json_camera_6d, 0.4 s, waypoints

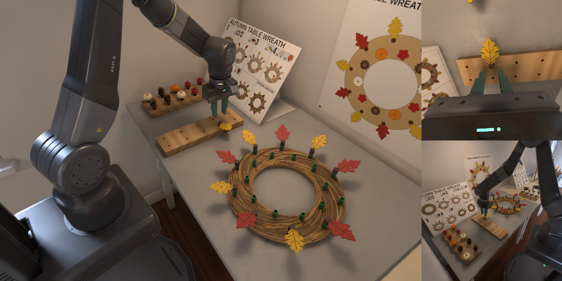R 30 -100 900, 0 70 71, -86 37 -36, 28. Base. Camera 618, -3 -74 -67
{"arm": {"position": [0.030, -0.100, 0.900], "rotation": [0.511, 0.610, -0.606, -0.860, 0.366, -0.356], "gripper": 0.028}, "base": [0.000, 0.000, 0.000]}

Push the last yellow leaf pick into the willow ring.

{"arm": {"position": [0.030, -0.071, 0.930], "rotation": [0.512, 0.616, -0.599, -0.859, 0.367, -0.357], "gripper": 0.028}, "base": [0.000, 0.000, 0.000]}
